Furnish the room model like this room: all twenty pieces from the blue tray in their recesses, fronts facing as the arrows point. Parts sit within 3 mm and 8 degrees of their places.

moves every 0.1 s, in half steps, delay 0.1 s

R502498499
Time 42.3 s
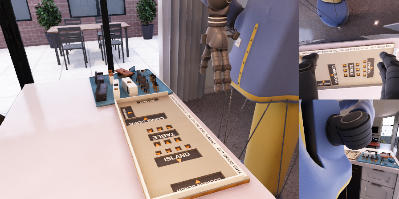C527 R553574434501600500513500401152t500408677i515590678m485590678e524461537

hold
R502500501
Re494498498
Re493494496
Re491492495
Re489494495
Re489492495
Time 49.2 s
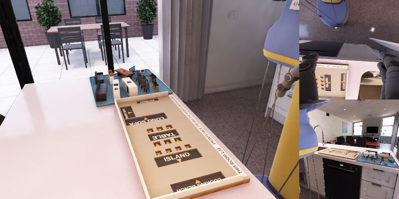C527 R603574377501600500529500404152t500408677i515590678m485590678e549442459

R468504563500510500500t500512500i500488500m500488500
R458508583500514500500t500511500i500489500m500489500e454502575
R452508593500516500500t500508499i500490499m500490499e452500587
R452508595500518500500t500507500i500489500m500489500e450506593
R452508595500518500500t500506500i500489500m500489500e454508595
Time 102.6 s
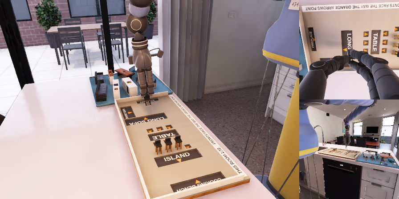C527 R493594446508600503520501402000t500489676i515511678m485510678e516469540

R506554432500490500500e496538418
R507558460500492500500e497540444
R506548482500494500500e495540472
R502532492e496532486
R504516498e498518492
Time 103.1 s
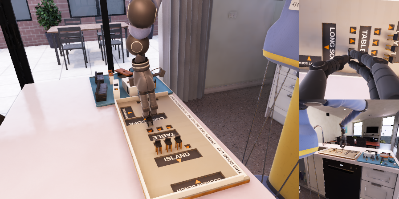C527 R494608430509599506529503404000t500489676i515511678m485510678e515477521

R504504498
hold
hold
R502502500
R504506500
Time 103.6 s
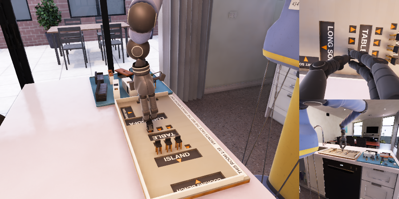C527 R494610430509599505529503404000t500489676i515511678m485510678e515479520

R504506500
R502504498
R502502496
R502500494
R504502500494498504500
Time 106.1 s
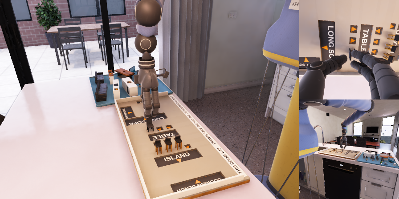C527 R496607435501600493526493404008t500484676i515515678m485515678e514479537

R510470596500534500500i500507500e510492594
R511486606502536500500t500494500e514498600
R511494606502536500500t500497500m500503500e516506596
R510496604502538498500e520508600
R510496602502536498500e522510593
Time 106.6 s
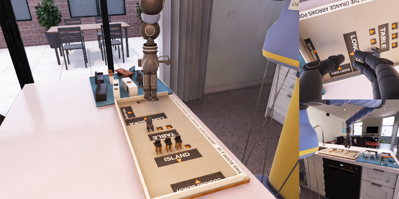C527 R498602462498600493494493400022t500477677i515522678m485522678e518476563

R512498606502536500500e528510595
R512498606502536500500e532508595
R513498606502536498500e536510593
R511496606502538498500e538512589
R510498604502538500500e542512589
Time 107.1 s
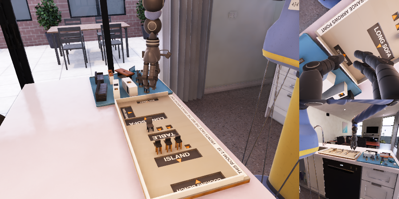C527 R501602491497600495460494408023t500476677i515522678m485522678e526477590

R511498606504536500500e546510589
R511498606504536498500e550512589
R511498606502536498500e554512585
R512502604502536500500
R512508602502536500500
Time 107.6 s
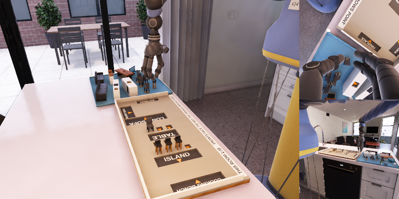C527 R503602520497600497431496427023t500476677i515522678m485522678e540480614

R510514590502532500500
R508524572502528498500
R505528548502520500500e525516529
R505526526502512500500
R502518510502508500500
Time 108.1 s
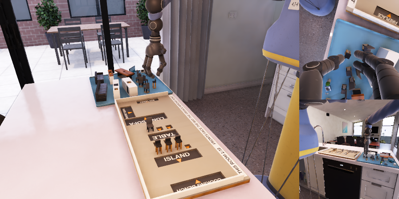C527 R505608540497600499415497447023t500476677i515522678m485522678e552485630

hold
hold
R504496498
hold
R504500498
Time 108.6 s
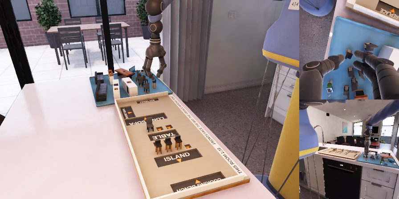C527 R505610540497600500414497449023t500476677i515522678m485522678e552486630

R504508500500498500500
R504520500
R504532500
R502534498
R502526498
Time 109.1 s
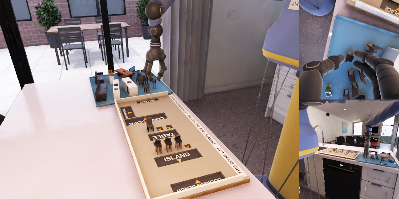C527 R505616541498600500414498448023t500476677i515522678m485522678e551488630

R504514498
hold
hold
R502496498t500504500i500496500m500496500
Rt500505500i500495500m500495500
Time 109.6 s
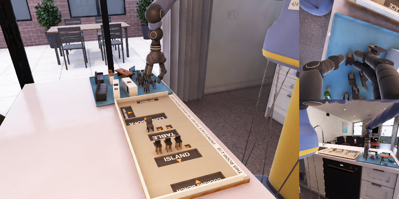C527 R505619541497600500415497448023t500476677i515522678m485522678e551490629

Rt500505500i500495500
Rt500505500i500495500m500495500
Rt500502500i500495500m500499500
Rt500499500i500495500
Rt500499500i500495500
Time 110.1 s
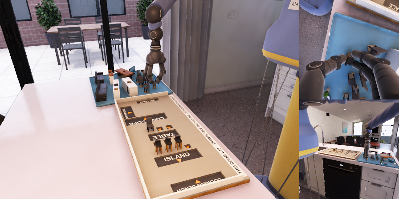C527 R505619541497600500415497448012t500482677i515514678m485518679e551490629

Ri500495500
Ri500495500
Rt500502499i500499499m500498499
Rt500505498i500498499m500496499
Rt500508497i500497498m500494498
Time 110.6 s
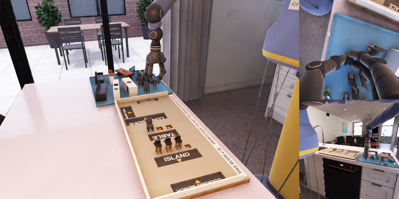C527 R505619541497600500415497448010t500481677i515509678m485518678e551490629

Rt500508497m500493498
hold
Rt500506498i500498499m500492497
hold
hold
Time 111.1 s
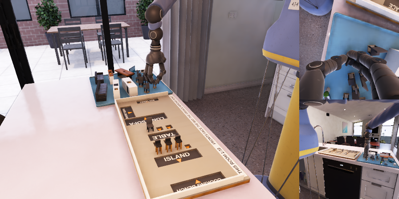C527 R505619541497600500415497448005t500484676i515506676m485518678e551490629

R502476498
R504454494500498500500e506480506
R509442472500488500500e496474492
R513444444498478500500e481474474
R516458418498470500500e465478455
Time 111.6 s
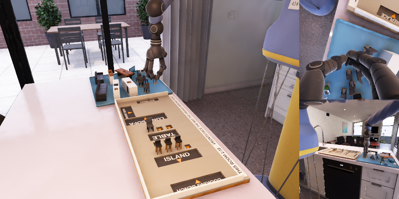C527 R506610536497600499418497443005t500484676i515505676m485518678e551487629

R518474402498466498500
R522488393498462498500
R522494395498462498500
R522496397498462498500e450490425
R521496395498462498500
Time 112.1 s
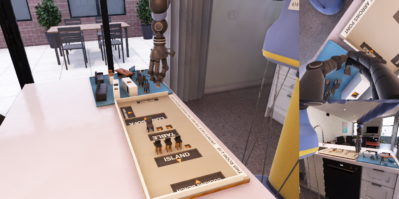C527 R510606510499600497441497419005t500484676i515505676m485518678e538482612

R521496395498462498500
R522498397498462498500e458498419
R522498397498462498500e460496413
R521496395498464498500e462500407
R521496393498464496500e466500407
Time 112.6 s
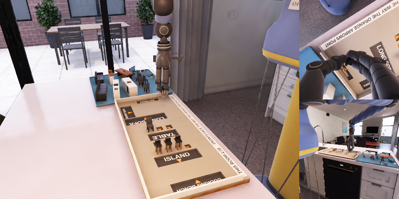C527 R515606482503600496473497404005t500484676i515505676m485518678e525480587

R520496396498462496500e470498405
R519498396498462498500e474500403
R522496395498462498500e478500401
R524498395498462498500e482502398
R522496395498462498500e486500396
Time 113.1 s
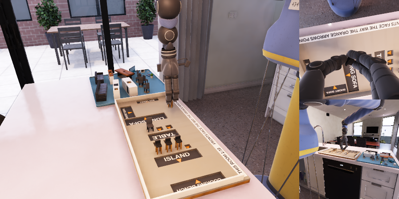C527 R520606454507600496508496400005t500484676i515505676m485518678e517478559

R522498395500462498500e489500392
R522498395500462498500e495498386
R521498393500464498500e499500388
R521500393500464498500e503504390
R522506399500464498500e509502390
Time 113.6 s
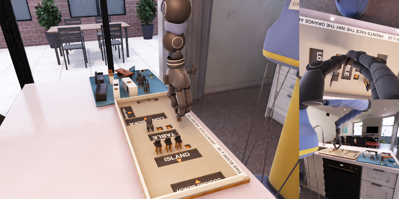C527 R525606426510599500542495409005t500484676i515505676m485518678e515477528

R522512405500464498500
R518518420500468498500
R513526438500474498500t500505499m500491497
R509528462500484500500
R506526482498490502500
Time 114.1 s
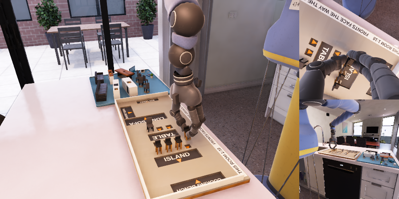C527 R529610406513599504565494424005t500484676i515505676m485518678e518479502

R504514494
hold
R502498498500500500500
R502498498
hold
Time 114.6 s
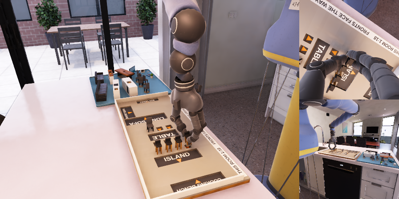C527 R529614403512599503569494427005t500483677i515505676m485517678e519481498

R504502498504500504500
R504506496508502506500
R506508496506502506500
R504506498
R502502498
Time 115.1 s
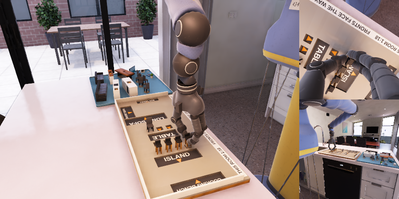C527 R530616403509599507568499427005t500483677i515505676m485517678e520481494

R500500496
R502502500492498504500
R506504504486500508500
R508504510482500508500e487504548
R508504510484500508500
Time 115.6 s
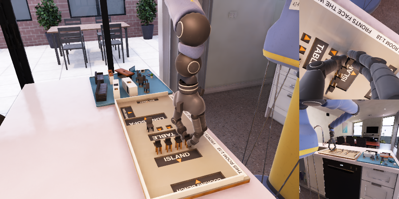C527 R530617403505600501568497427005t500483677i515505676m485517678e519482498

R506502506488500506500
hold
hold
hold
Rt500504499i500499500m500493498
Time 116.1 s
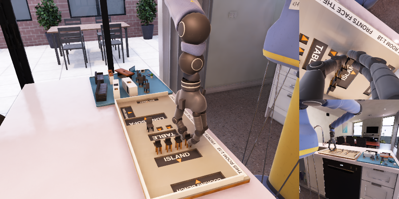C527 R530618404502600494568494427005t500483677i515505676m485517678e517482505

Rt500501499m500497499
Rt500499500i500501500m500501500
Rt500498500i500503500m500502500
Rt500497500i500505500m500504500
Rt500496500i500506500m500504500
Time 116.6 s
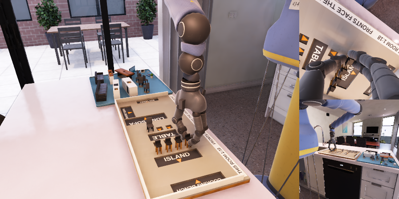C527 R530618404502600494568494427009t500481677i515506676m485519678e517482505

Rt500496500i500511501m500504500
Rt500498500i500510502m500501500
R502494498i500509502m500499500
R500476500m500498500
R498456508
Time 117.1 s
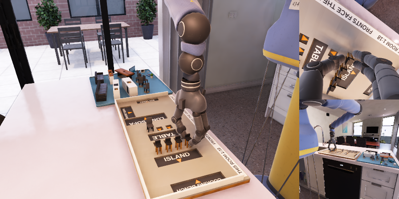C527 R530617404502600494568494427020t500478677i515518677m485522678e517482505

R493440532502498500500
R483436560502496500500t500496500i500505501m500504500
R474448583502494500500i500505500e496458582
R470468597502494500500e496470592
R466484601502494498500i500502500e498480594
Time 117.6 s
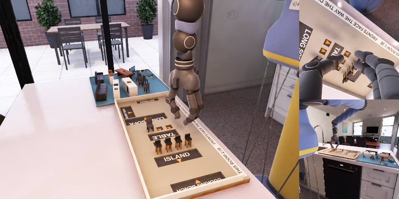C527 R525604419502600494571495430026t500475677i515523678m485524678e516472519

R465494605502494498500
R466496605502496500500
R466496605502496500500e506496596
R468498603502494500500e510494590
R466498603502494500500e514492592
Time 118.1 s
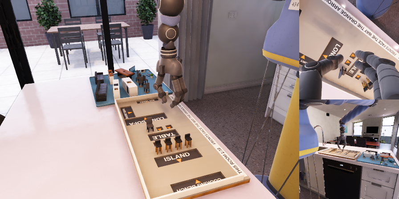C527 R516602448503600495574495433028t500474677i515525678m485525678e517468546

R466498605504496500500
R466498605504496500500
R466498605502494500500
R468496603502494500500e524500587
R469496605502496500500e528494581
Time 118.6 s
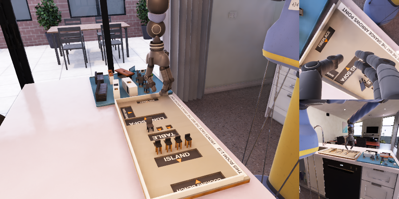C527 R507603474503600496577495437028t500474677i515525678m485525678e522467572

R468498603502496502500e530498579
R466498605502494502500e532510581
R467496605502494500500e534534591
R466496605502496500500e534538583
R466498605504496500500e534522571
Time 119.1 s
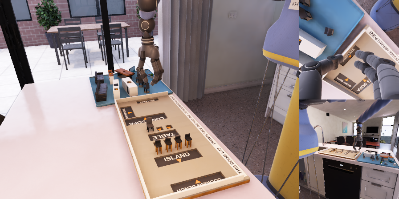C527 R497603505503600497580496441028t500474677i515525678m485525678e531469596

R466496603504494502500e536508563
R468498603502494502500e537508561
R468500601502496500500e535508555
R470504597502496500500e529510543
R472510585502496502500
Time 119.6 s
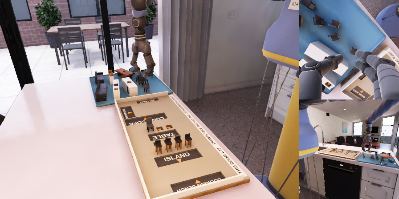C527 R487603534503600498583496445028t500474677i515525678m485525678e541472614

R480518569502496502500e517530530
R489522542e509544522
R495520522
R500510508
R502500500
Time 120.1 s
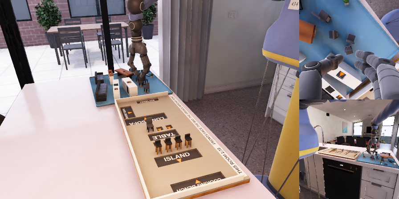C527 R483609547503600499584497447028t500474677i515525678m485525678e546479622

R504496498502500500500
hold
R502498498
hold
hold
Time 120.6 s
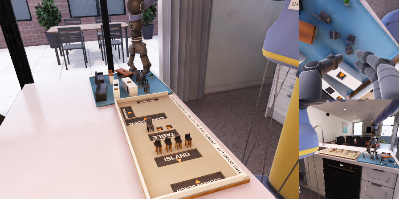C527 R483609547503600499584497447028t500474677i515525678m485525678e546479622

R502504496
R502514494
R502528494
R502540496
R504542498
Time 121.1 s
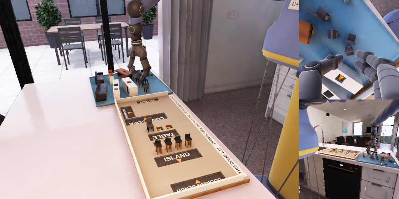C527 R482614547503600500584497446028t500474677i515525678m485525678e545480621

R504536498
R502524498
R504516498
R504506498e502518506
Re500514502
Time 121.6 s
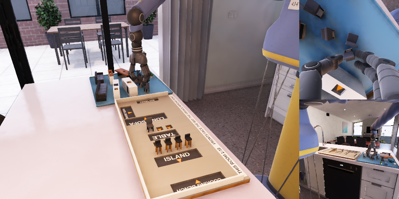C527 R483622547503600500584497447028t500474677i515525678m485525678e543485619

hold
Rt500504500i500496500m500495500
Rt500505500i500495500m500494500
Rt500505500i500495500
Rt500505500i500495500m500494500
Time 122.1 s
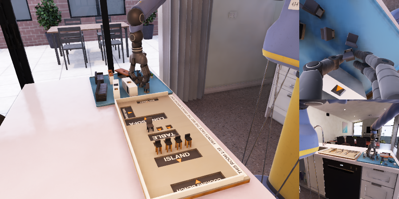C527 R483622547503600500584497447021t500477677i515521678m485521678e543486620

Rt500505500i500495500m500494500
Rt500500499i500499500m500494500
Rt500499499i500500499m500494499
Rm500494499
Rm500494500
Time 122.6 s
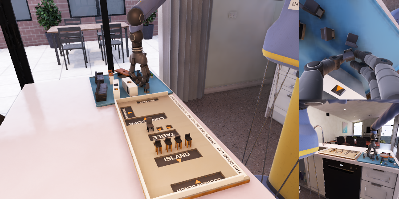C527 R483622547503600500584497447016t500478676i515521679m485513678e543486620

hold
Rm500501500
Rt500503499i500497499m500500499
Rt500506498i500495498m500498498
Rt500507498i500494498m500496498
hold
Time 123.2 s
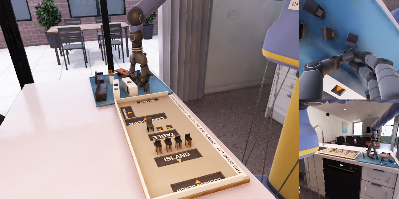C527 R483622547503600500584497447013t500479676i515520678m485509677e543486620

Ri500493498m500497499
hold
hold
R502478500
R502454498
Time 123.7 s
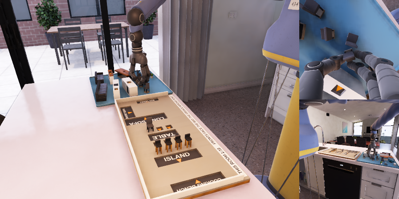C527 R483622547503600500584497447009t500481676i515520678m485505676e543486620

R504428492500498500500
R510416482
R517430450502494502500e490468480
R524454417504490502500e469470453
R530474399504490500500e456480435
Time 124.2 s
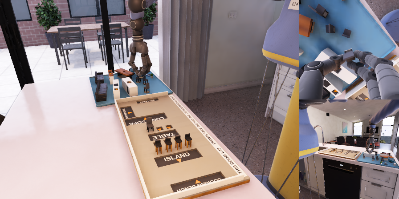C527 R485605539502600500586499450009t500481676i515520678m485505676e544479620

R532486395504490500500
R532494397504488502500
R534496397502488502500
R534496397502490502500e458494423
R534498397502490502500e460490419
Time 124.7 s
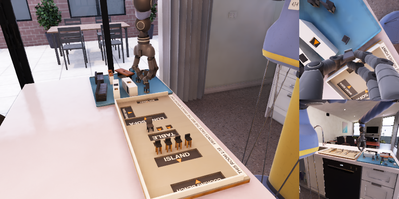C527 R491603515500600504591501458009t500481676i515520678m485505676e533476602

R533496393502488502500e460496409
R534498397502488502500e464500411
R533496395502488502500e466500407
R532496399502490502500e470502405
R533498395502490502500e474500405
